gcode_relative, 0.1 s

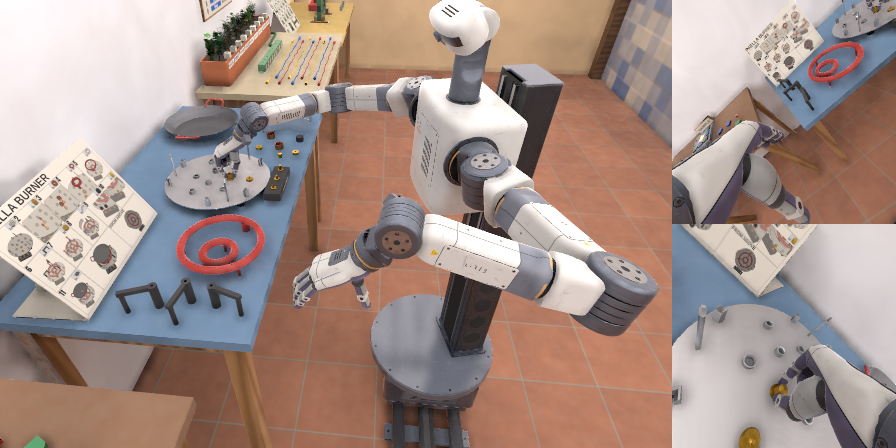R 673 -342 45, 0 0 -100, 100 -7 0, 2, tips 14 35 124, 16 59 125, 7 45 63, -10 43 56, -22 42 51. L 421 410 222, 0 0 -100, -94 34 0, 96, tips 15 12 123, 21 -106 124, 4 -106 125, -13 -107 122, -28 -104 102. Base. Camera 489 931 819, -11 -77 -63, -99 14 -1

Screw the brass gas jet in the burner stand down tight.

T1 G91 G1 X-0.5 Y0.7 Z0.0 A0.0 B0.0 C-7.9 S0.0
